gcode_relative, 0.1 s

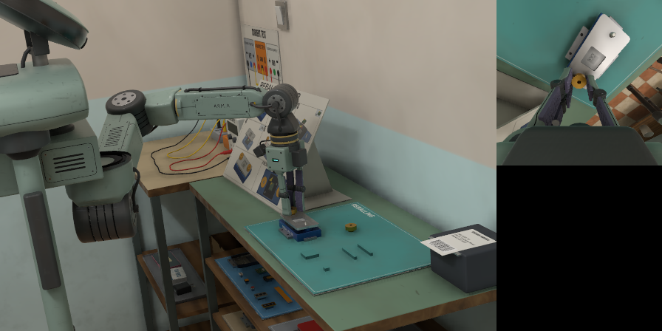R 654 135 57, 0 0 -100, -82 -57 0, 24. Camera 111 -1446 638, 26 92 -27, 95 -30 -11

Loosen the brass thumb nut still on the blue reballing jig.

G91 G1 X0.4 Y-0.2 Z0.2 A0.2 B0.1 C13.0 S14.4
